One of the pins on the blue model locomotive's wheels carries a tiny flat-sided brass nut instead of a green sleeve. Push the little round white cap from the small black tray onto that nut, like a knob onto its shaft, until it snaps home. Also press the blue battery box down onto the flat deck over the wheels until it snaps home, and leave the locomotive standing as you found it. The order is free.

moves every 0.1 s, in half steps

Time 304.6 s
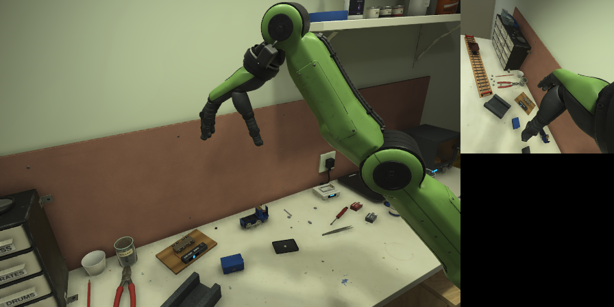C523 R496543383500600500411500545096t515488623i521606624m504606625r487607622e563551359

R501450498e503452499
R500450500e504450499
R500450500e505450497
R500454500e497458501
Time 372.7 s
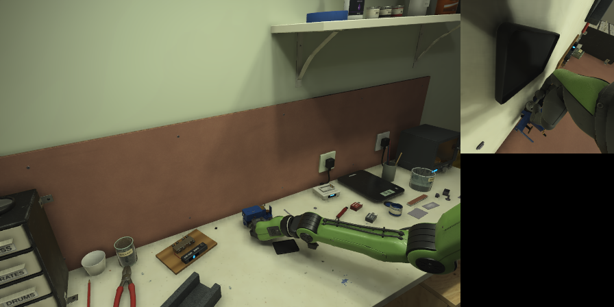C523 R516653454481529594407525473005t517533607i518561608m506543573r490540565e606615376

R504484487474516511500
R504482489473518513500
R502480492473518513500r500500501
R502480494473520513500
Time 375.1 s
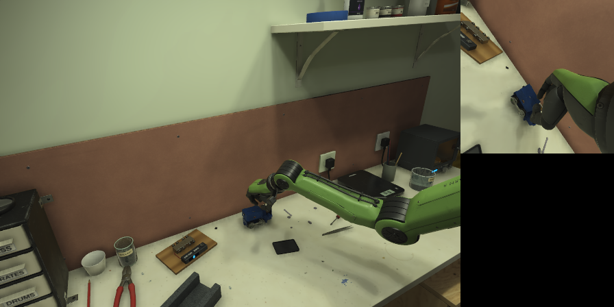C523 R516637455506597522430489571005t517533607i518561608m506543574r490540566e591604388

R495494517482528509500
R495496515485524508500
R497498516487522507500
R497498516488520505500
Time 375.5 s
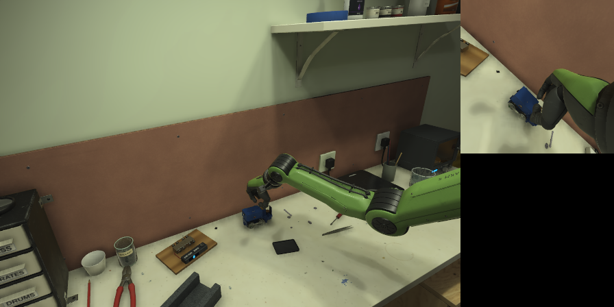C523 R515636458503600509445494583005t517533607i518561608m506543574r490540566e587599391

R496500513490516505500
R496500511492514504500
R496500511495510503500
R499498510495508503500
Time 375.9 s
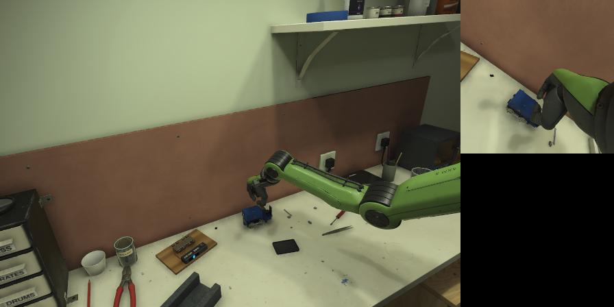C523 R514636460501600502454498589005t517533607i518561608m506543574r490540566e583596393

R498498506
hold
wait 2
Rt500499501i499502503m500500501
Rt501493508i498510512m499501512r500499505
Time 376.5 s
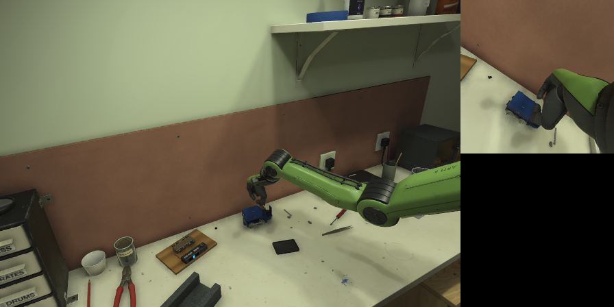C523 R513636461500600501456499590005t517532607i518561608m506543574r490540566e583595393

Rt501479517i497526518m498510532r499501525
Rt499464516i500537513m497538547r498527550
Rt500464508i502532504m498560538r497555550
Rt498477500i505517498m499552518r498563528
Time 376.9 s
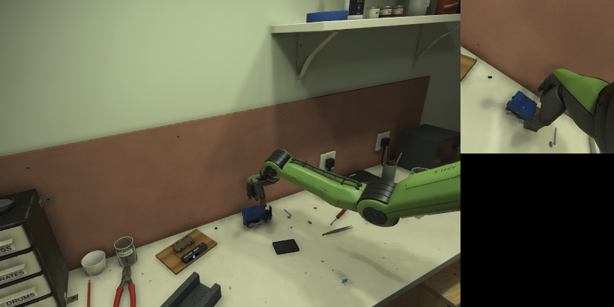C523 R513636461500600501456499590074t517499625i517600626m503576623r488563617e583595393

Rt498489498i504506499m501526502r500536506
Ri503503499m501510499r500518498
Rr500508498
Rm500503500r500506499
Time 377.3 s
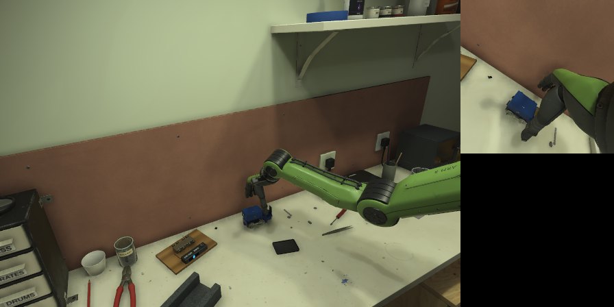C523 R513636461500600501456499590096t515488623i521605624m504605625r488604622e583595393

R500502500t500504501i500493501m500496500r500497499
R500512500t500512501i500484501m500488500r500488500
R500522500500498500500t500516501i500485501r500488500
R500536500i500495500m500488500r500489500
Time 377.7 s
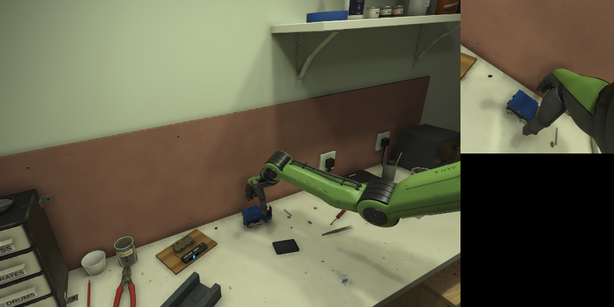C523 R513638461500600501456499590080t516499624i521591625m504596625r488596622e583595393

R500544500500496500500t499505500i500497500m500495500r500495500
R500546500500496500500t499502500m500495500r500496500
R498544499500496500500
R498538499t500501500
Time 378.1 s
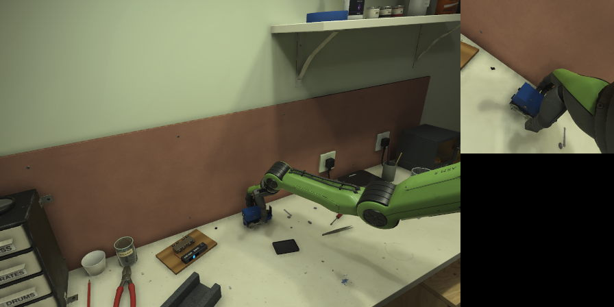C523 R513648461500600501453499588070t515504624i521589625m504589625r488590622e582595392

R500530500500498500500
R500520500500498500500
R500514500
R499508502
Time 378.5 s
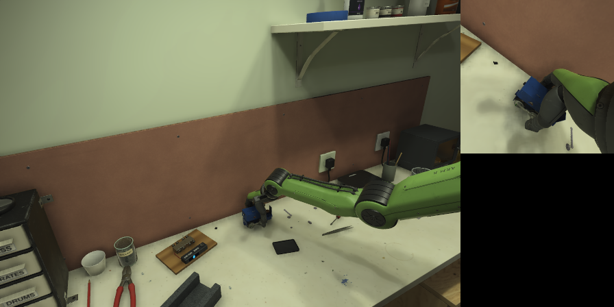C523 R513653461500600501452499588069t515505624i521589625m504589625r488589622e581595392

hold
hold
hold
Rt500508500i500491500m500492500r500492500
Rt500502500i500499500m500499500r500494500
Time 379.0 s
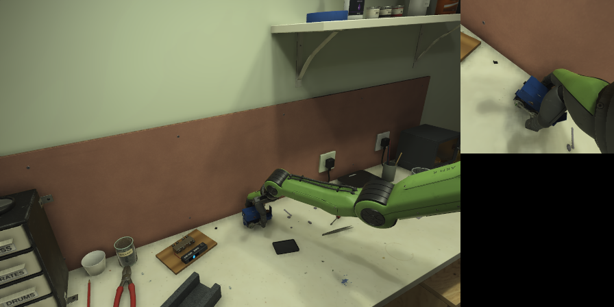C523 R513653461500600501452499588061t515508624i521584625m504585626r488585622e581595392

Rt500507500i500497500m500498500r500494500
Ri500495500m500495500r500495500
Ri500495500m500495500r500495500
Rt500498500i500495500m500495500
